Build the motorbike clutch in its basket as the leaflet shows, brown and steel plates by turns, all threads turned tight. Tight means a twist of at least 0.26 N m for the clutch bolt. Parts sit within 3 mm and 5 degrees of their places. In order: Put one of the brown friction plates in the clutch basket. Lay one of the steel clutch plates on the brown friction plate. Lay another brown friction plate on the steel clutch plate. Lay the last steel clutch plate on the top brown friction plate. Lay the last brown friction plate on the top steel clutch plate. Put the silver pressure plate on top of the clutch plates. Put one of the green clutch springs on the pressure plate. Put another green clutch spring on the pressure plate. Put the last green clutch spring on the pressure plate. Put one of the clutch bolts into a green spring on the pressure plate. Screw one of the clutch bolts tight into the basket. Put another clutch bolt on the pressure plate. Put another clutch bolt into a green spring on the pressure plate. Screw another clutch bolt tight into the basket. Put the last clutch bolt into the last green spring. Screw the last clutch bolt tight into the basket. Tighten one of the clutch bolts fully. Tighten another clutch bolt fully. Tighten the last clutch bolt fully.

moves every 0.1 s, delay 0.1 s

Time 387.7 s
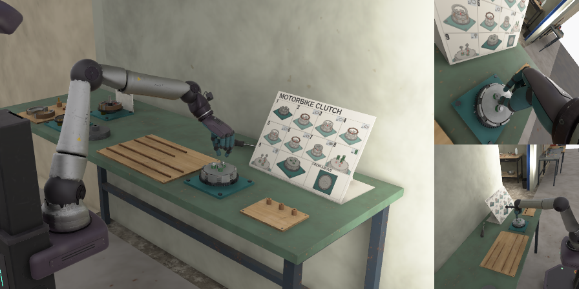C521 R505669677500600500592500462004t515533624i516560625m506543574r490540566l478539560e402594645

R500518500
R500517500
R499515499
R499512499t500504501i500497501
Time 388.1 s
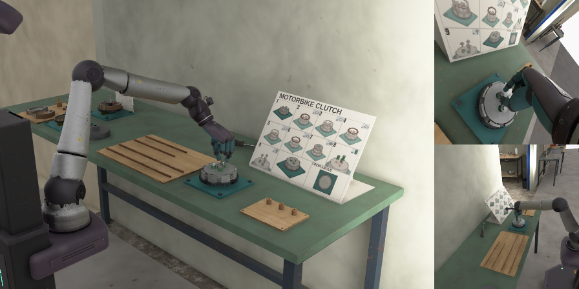C521 R505674677500600500592500462004t515533624i516560625m506543574r490540566l478539560e403595647

R500508499
Rt500505500i500496500
Rt501500499i501493499
Ri501493500
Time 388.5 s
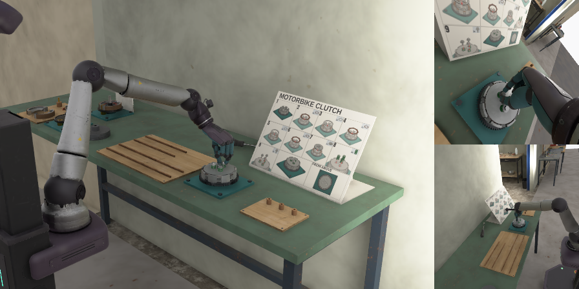C521 R505675677500600500592500462001t514535625i516558626m506543574r490540566l478539560e403595647

Rt501505499i501496499
Rt501512498i501492497m500500499r500500499l500500498
Rt501513497i502491496m500500497r500500497l501500497
Rt501514496i502489496
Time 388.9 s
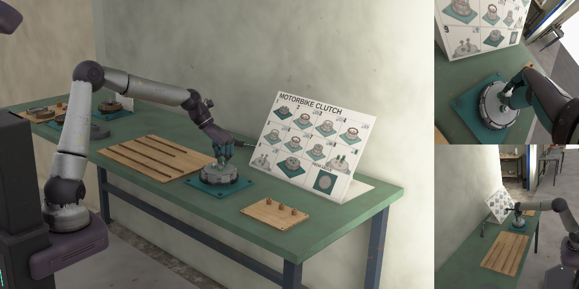C521 R505675677501600500592500462000t515535625i516557626m506544574r490540565l478539559e403595647

Rt501514496i502487495m500500497r500500497l501501497
Rt502515495m500500497r500500497
Rt502516495i502486495m500500497l501500498
Ri503485494m500500497r500500497l500500498
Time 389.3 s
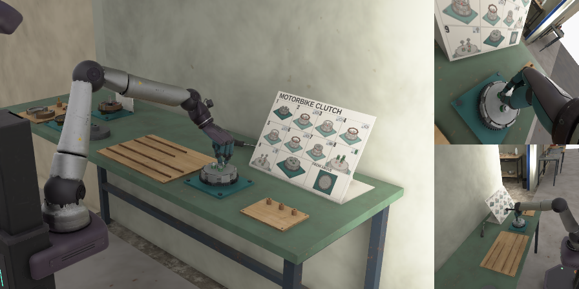C521 R505675677501600500592500462000t514536625i516556626m506544570r490540561l479540555e403595647

R499504499
Rt503516494m500500497r500501497l500500498
R499505500
R499508500m500500497r500501498l500501498
R499511500
R499515500
R499516499500506501500t503517495i502487495m500501498r499501499l500501499
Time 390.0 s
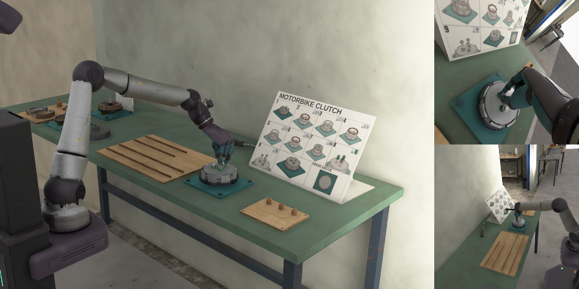C521 R505675677501600501592499462000t515536625i517556625m506544565r490541557l478540552e403595647

R498517499499515501500t502517495i502486495
R497516499499525502500
R496517499499530502500r500502499
R495517498499533502500
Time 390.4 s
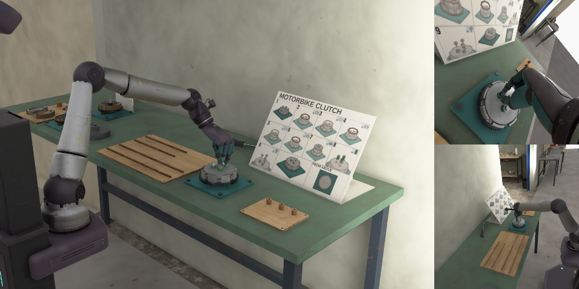C521 R505675677502600501587499451000t513536625i518555625m506545563r490542556l478541551e403597651

R495517497499533502500
R494517497499534502500
R493517497500534502500
R492517498500528502500
